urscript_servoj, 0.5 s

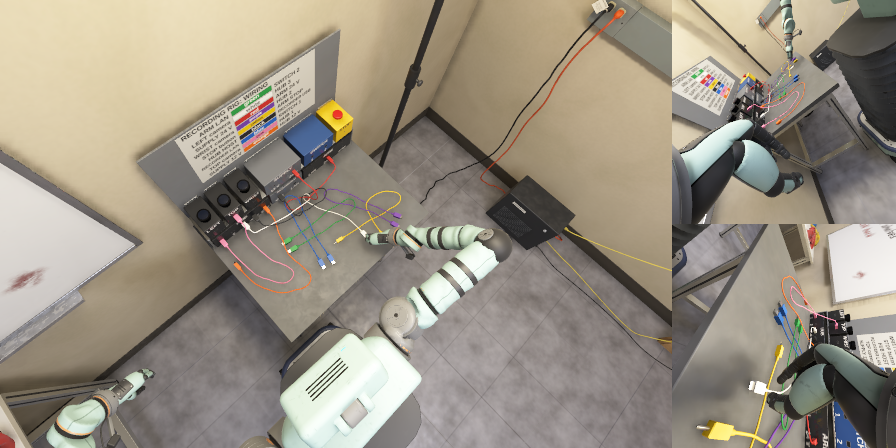R joints 71 118 -120 125 -104 -11 143, 315 -448 65, 41 -27 -87, 55 83 0, 7, tips 13 26 103, 13 55 105, 5 36 61. L joints 119 102 -123 103 -56 71 86, 412 369 236, 0 0 -100, -26 97 0, 13, tips 13 -22 104, 13 -57 105, 5 -37 62. Torso joints 264. Base. Camera 158 -14 1304, 22 -27 -94, -68 -73 6
servoj([1.2376, 2.0567, -2.0920, 2.1863, -1.8065, -0.1976, 2.4999]) # right
rq_move(234) # right
set_thumb([0.013, 0.026, 0.103]) # right
set_index([0.013, 0.055, 0.105]) # right
set_middle([0.005, 0.036, 0.061]) # right
servoj([2.0807, 1.7847, -2.1479, 1.7982, -0.9807, 1.2317, 1.5071]) # left
rq_move(215) # left
set_thumb([0.013, -0.022, 0.104]) # left
set_index([0.013, -0.057, 0.105]) # left
set_middle([0.005, -0.037, 0.062]) # left
set_torso([0.264])
set_base([0.000, 0.000, 0.0000])

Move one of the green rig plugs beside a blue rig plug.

servoj([1.0793, 1.9837, -1.8240, 2.2857, -0.3397, -0.2402, 1.3004]) # right
rq_move(217) # right
set_thumb([0.012, 0.022, 0.105]) # right
set_index([0.012, 0.057, 0.105]) # right
set_middle([0.005, 0.036, 0.062]) # right
set_thumb([0.012, -0.022, 0.104]) # left
set_index([0.012, -0.057, 0.105]) # left
set_base([0.000, 0.000, 0.0001])
